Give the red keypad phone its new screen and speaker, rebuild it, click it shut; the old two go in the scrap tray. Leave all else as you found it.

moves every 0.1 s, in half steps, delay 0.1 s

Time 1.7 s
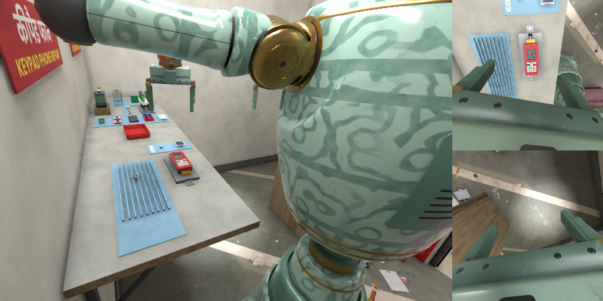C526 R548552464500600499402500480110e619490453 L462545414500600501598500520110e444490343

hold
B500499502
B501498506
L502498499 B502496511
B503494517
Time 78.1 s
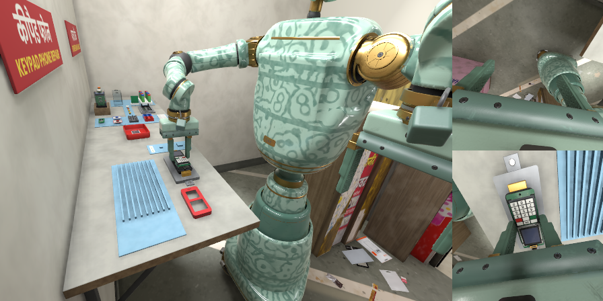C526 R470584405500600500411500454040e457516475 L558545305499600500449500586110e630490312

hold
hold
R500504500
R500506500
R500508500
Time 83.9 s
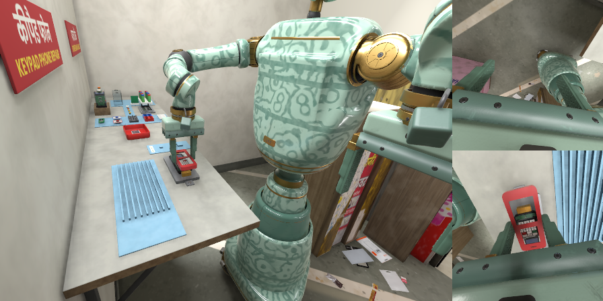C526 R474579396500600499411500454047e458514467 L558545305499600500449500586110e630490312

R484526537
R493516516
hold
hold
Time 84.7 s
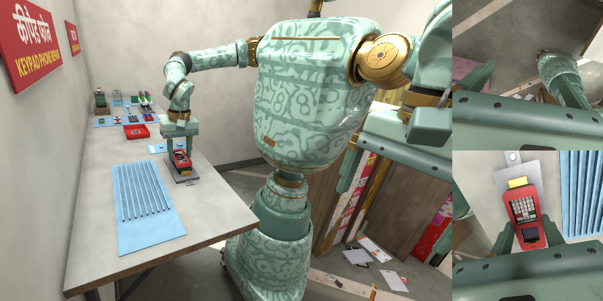C526 R470584406501600500411501454047e457515476 L558545305499600500449500586110e630490312

R500512500
R500512500
R501512502
R501514502
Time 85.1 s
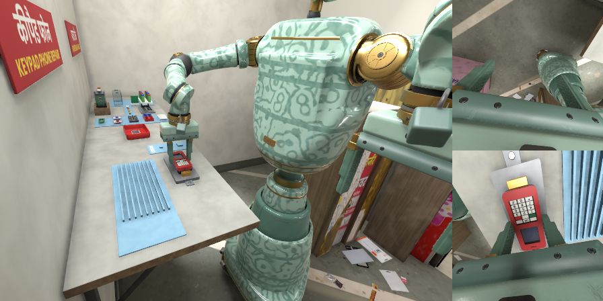C526 R470586406501600500411501454047e457517476 L558545305499600500449500586110e630490312

R501518502
R501524502
R501526502
hold
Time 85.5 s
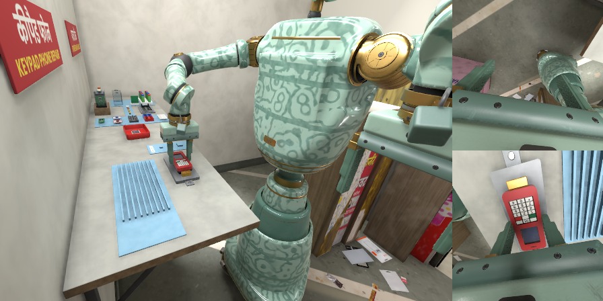C526 R470587406500600500411500454047e458517476 L558545305499600500449500586110e630490312

hold
R501516502
R501510502
R501502502
R501496502
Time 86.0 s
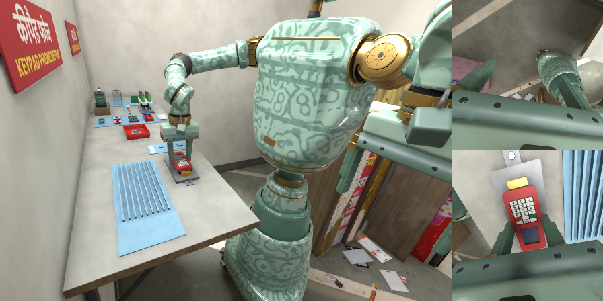C526 R470587406500600500411500454047e458517476 L558545305499600500449500586110e630490312

hold
R500494500
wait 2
R501494502500500500512
hold
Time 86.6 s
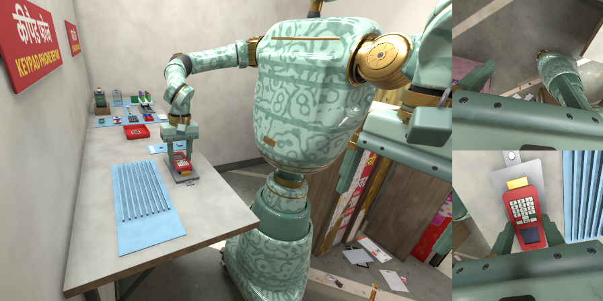C526 R470587406500600500411500454047e458517476 L558545305499600500449500586110e630490312

hold
hold
R500492500500500500520
R500474500
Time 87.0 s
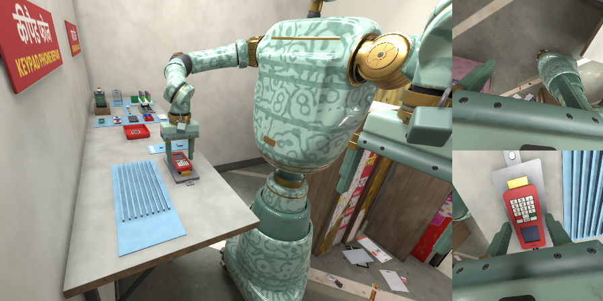C526 R470586406500600500411500454059e457517476 L558545305499600500449500586110e630490312

R502448496
R505424488
R508414477
R511416463e501458462
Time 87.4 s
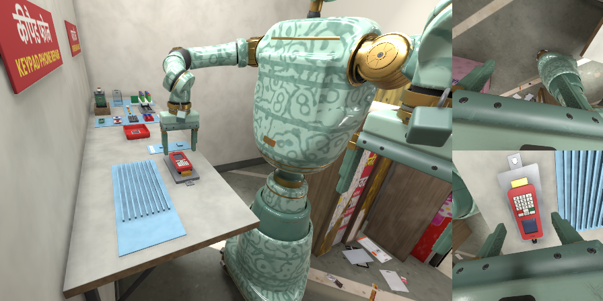C526 R470575405500600500411500454079e456510475 L558545305499600500449500586110e630490312

R510430462e505466460
R508452470e504474467
R504472484
R501488495
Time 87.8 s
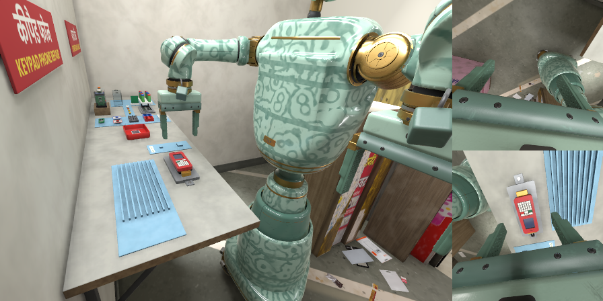C526 R472560397500600500411500454079e457502468 L558545305500600500449500586110e630490312

hold
hold
hold
hold
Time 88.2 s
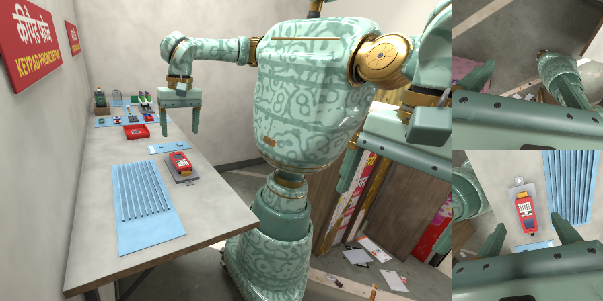C526 R472559396500600500411500454079e457501467 L558545305499600500449500586110e630490312

hold
hold
hold
hold
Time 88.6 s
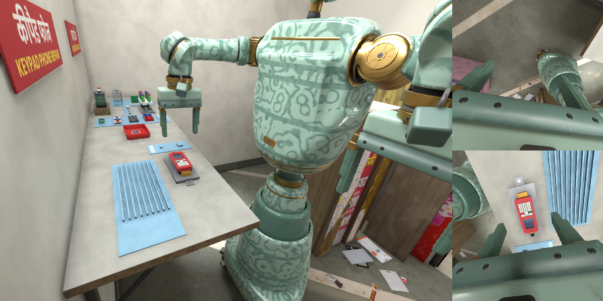C526 R472559396500600500411500454079e457502467 L558545305499600500449500586110e630490312

hold
hold
hold
hold
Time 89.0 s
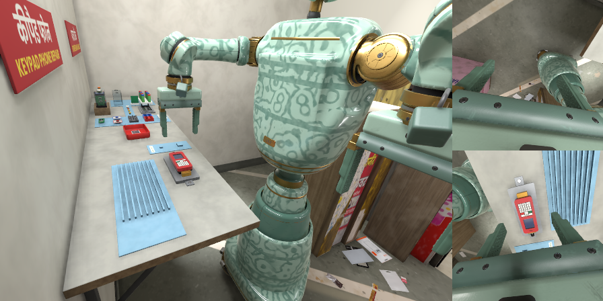C526 R472559396500600500411500454079e457502467 L558545305499600500449500586110e630490312

done
